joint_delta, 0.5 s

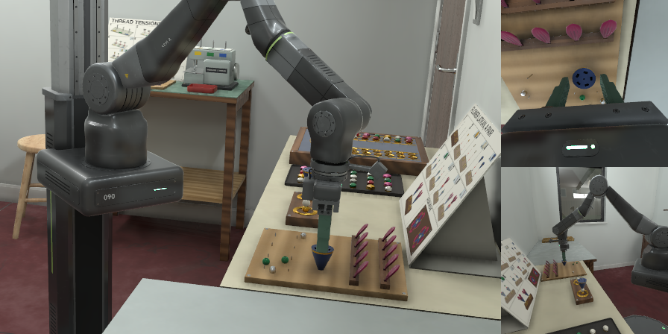R joints -17 58 65 0 57 -28, 667 123 60, 0 0 -100, 71 -71 0, 52. Torso joints 462. Base. Camera 1569 -739 538, -77 58 -27, 59 81 6

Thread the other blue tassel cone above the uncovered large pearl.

R499517503500480501500 B500500500
